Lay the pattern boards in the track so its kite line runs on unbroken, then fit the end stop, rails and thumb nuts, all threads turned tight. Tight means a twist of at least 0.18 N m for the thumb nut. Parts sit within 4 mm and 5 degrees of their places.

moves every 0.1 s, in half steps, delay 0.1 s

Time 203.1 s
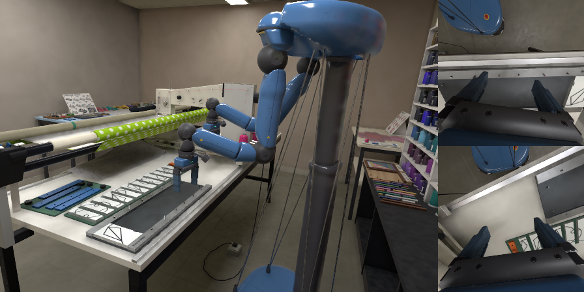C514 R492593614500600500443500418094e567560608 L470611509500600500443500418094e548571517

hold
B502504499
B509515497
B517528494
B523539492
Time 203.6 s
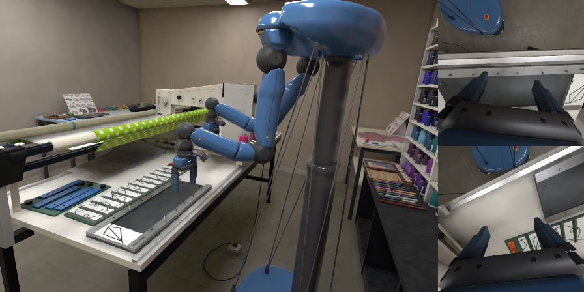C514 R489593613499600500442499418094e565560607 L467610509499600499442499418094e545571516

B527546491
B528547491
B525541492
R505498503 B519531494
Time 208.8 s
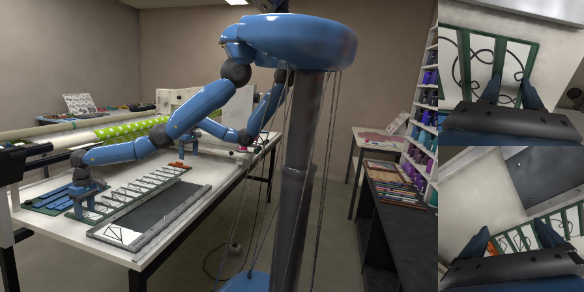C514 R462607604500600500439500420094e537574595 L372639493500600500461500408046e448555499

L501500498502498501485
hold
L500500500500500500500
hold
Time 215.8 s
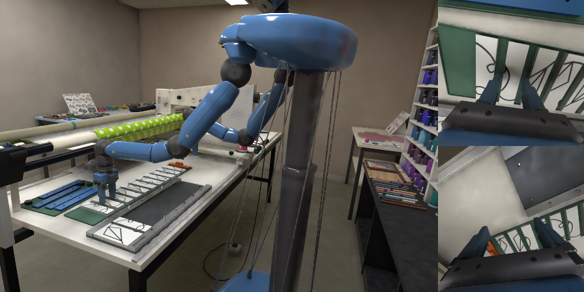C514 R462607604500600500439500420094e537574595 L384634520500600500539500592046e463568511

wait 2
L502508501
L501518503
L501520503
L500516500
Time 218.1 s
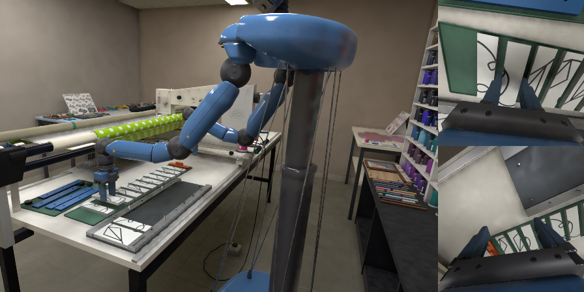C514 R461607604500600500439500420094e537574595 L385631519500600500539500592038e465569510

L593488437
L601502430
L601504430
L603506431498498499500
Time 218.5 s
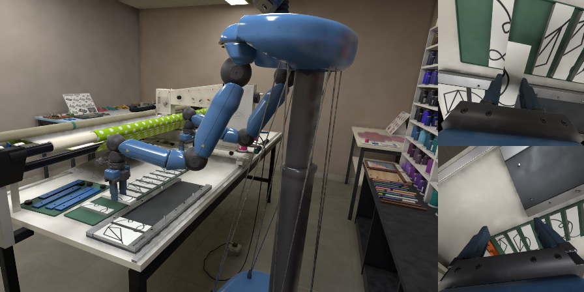C514 R462607604500600500440500420094e537574595 L406626504500600500539500592038e488580504

L600506432
L587510441
L568516454
L539524472
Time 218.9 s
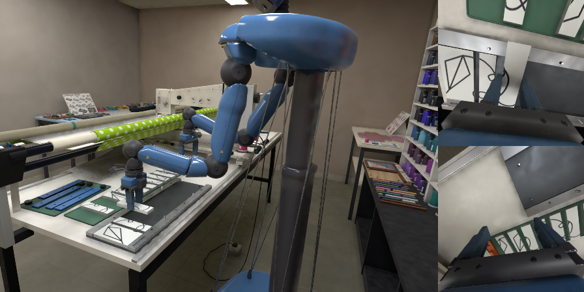C514 R462607604500600500439500420094e537574595 L426627490500600500538500592038e505584503

L517528488
L504520495
L501510498
hold
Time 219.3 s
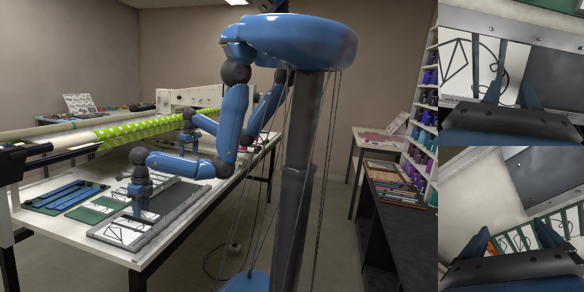C514 R461607604500600500439500420094e537574595 L430632487500600500538500592038e508584503

L502500501
hold
hold
hold
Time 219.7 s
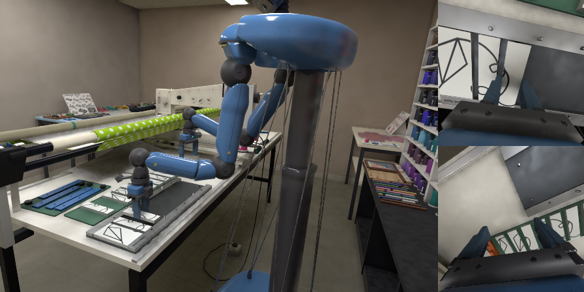C514 R462607604500600500440500420094e537574595 L430633488500600499538500592038e508584503

L499500502
L500504504
L501506503
L502510501
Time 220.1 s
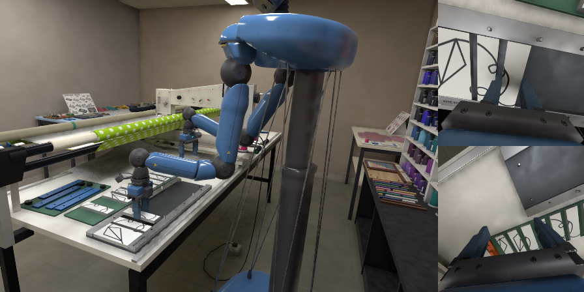C514 R462607604500600500440500420094e537574595 L430633488500600499538500592038e508584503

L500514500
L500518500
L497512492
L495502487
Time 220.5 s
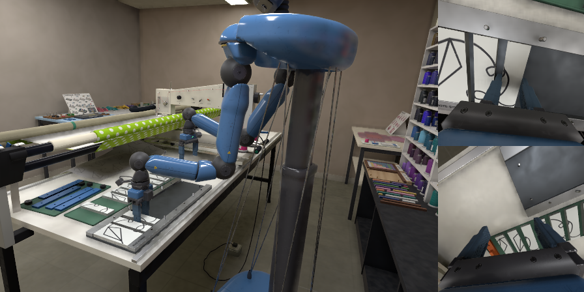C514 R462607604500600500440500420094e537574595 L430637488500600500538500592038e508584503

L494498484
L494498484
L496498489
hold
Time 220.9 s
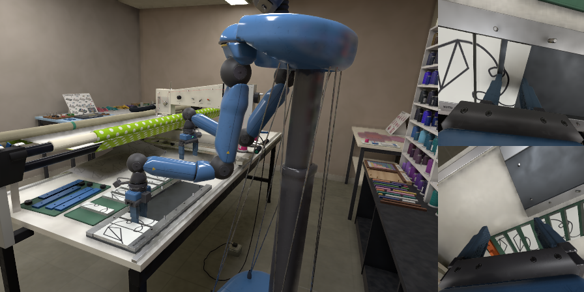C514 R462607604500600500439500420094e537574595 L428637484500600500538500592038e506584502

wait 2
L500500500500500500510
L500500500500500500504
L500488500
L500468500
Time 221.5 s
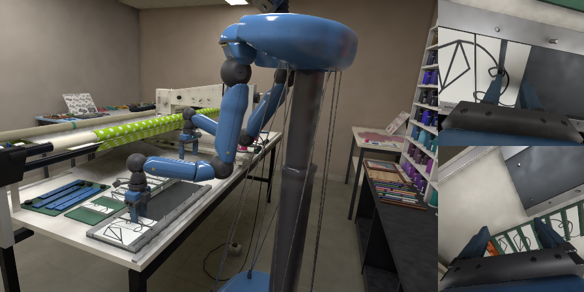C514 R462607604500600500439500420094e537574595 L429636485500600500538500592046e506584502

L486456516
L464454545500500500504
L440464572
L426484587
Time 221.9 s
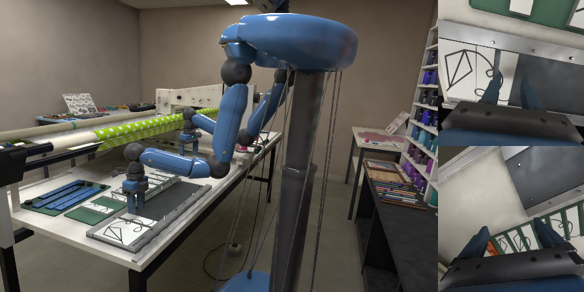C514 R462607604500600500440500420094e537574595 L421627494500600499538501592043e499583503

L423498594
L421500598502500501500
L424498597502502501500
L424498597
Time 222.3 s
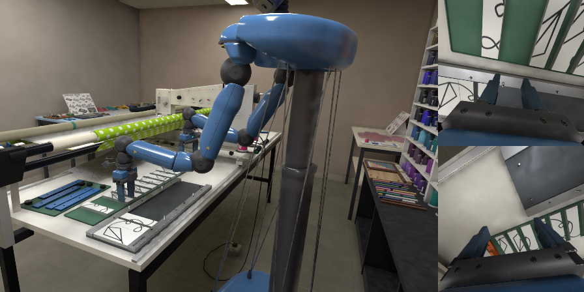C514 R461607604500600500440500420094e537574595 L404627515501600499539500592046e483579508

L427504590
L438514577
L455524554
L476530528
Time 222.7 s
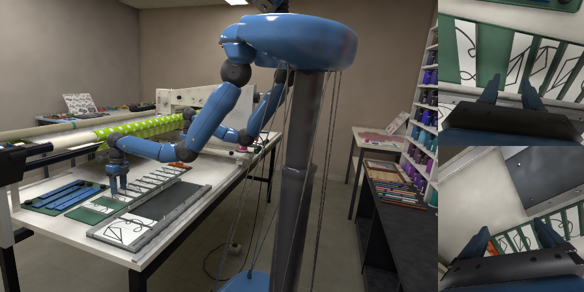C514 R462607604500600500440500420094e537574595 L391629531501600499539500592046e471572514

L491528509
L499516502
L501506498
hold
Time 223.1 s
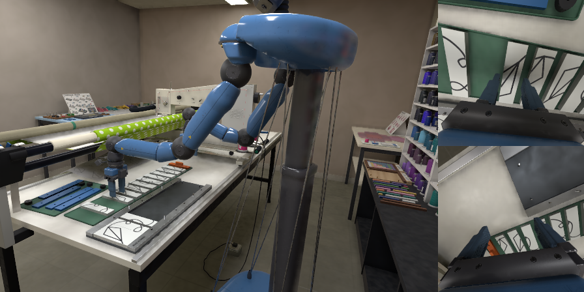C514 R462607604500600500440500420094e537574595 L389634534500600500539500592046e467570516

hold
hold
L500510500
L503520499
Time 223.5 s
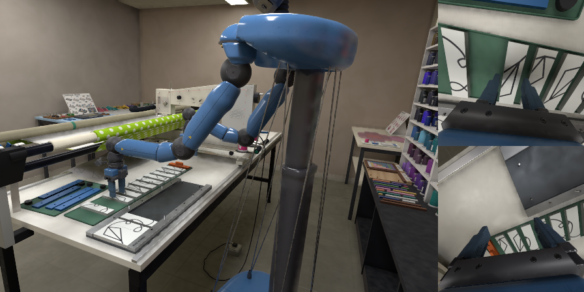C514 R462607604500600500439500420094e537574595 L389634533500600500539500592046e467570515

L503520499
L501516498
L500508500
L500502500
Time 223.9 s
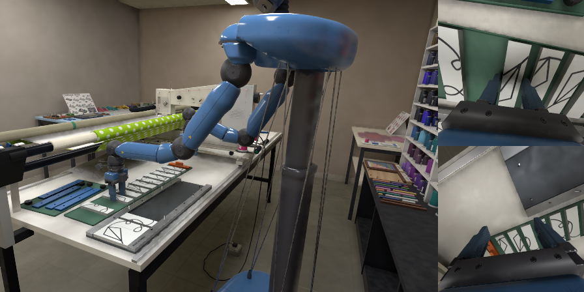C514 R462607604500600500440500420094e537574595 L390638533500600500539500592046e467570515

hold
L500500500500502500485
L500500500
hold
hold
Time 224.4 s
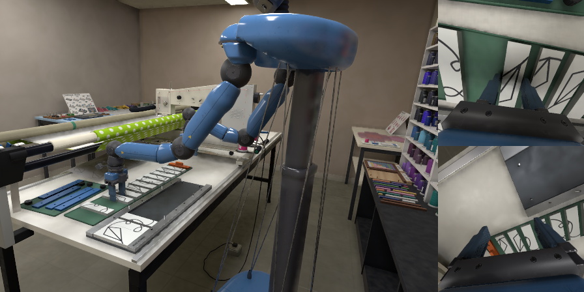C514 R462607604500600500440500420094e537574595 L389639533500600500540500592046e467570516

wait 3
L500500500500500500492
hold
hold
L500480500
L503458499500502500500
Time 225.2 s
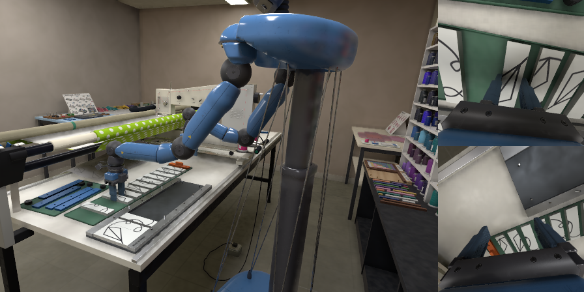C514 R462607604500600500440500420094e537574595 L389639533500600500540500592038e467570515

L513440491500522500500
L524434480500548500500
L536458470500572500500
L545486464500588500500
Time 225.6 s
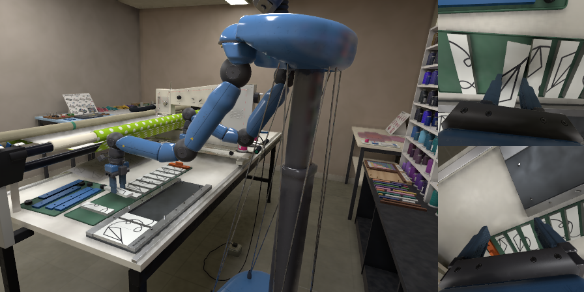C514 R462607604500600500440500420094e537574595 L393626531499600500562500579038e472574513

L549500461501594498500
L547502460501596498500
L547502460500598500500
L546502462500598500500
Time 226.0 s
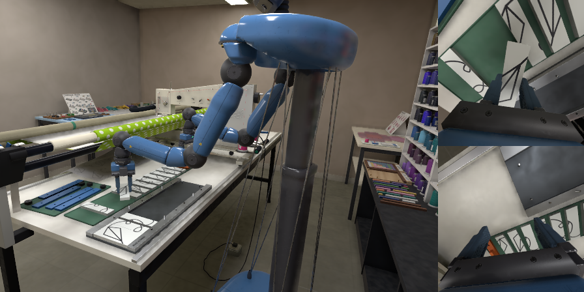C514 R462607604500600500440500420094e537574595 L402625523500600501596500527038e480578510

L548502463498596499500
L549500461498596499500
L547500460500596500500
L546502462500596500500
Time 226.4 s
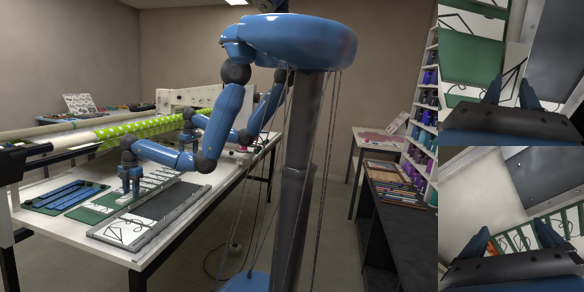C514 R462607604500600500439500420094e537574595 L413626514500600500589500454038e491581507

L546502462500596500500
L547500460500598500500
L548500463498596499500
L547502465498594499500
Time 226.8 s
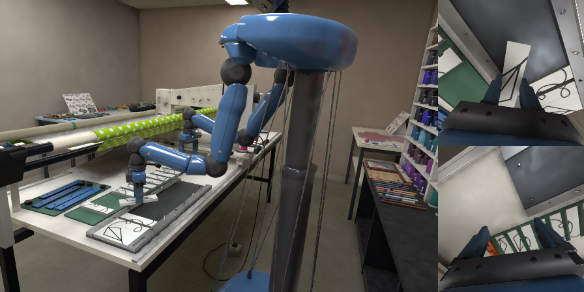C514 R462607604500600500440500420094e537574595 L423626505500600501535501406038e502584504

L542506467500586500500
L533510471500572500500
L522520481498546499500
L510528492498522499500
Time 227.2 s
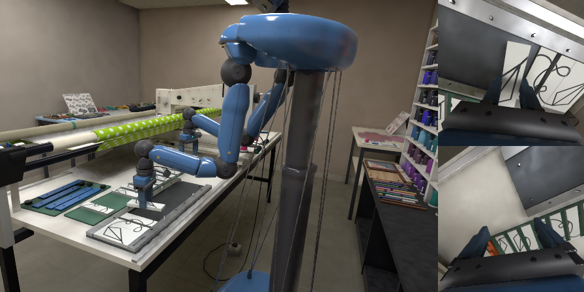C514 R462607604500600500440500420094e537574595 L432628498500600500471500404038e511584504

L503522497
L500510500
L500504500
hold
